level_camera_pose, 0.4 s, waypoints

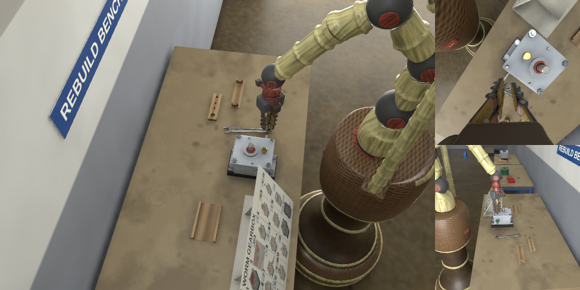R 147 1270 888, -1 100 1, -87 0 -49, 16. Base. Camera 1465, -3 85 53, 100 4 0
R537818472499600501413500451016 B500500500

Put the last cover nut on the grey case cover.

R542822463500600500456500410000
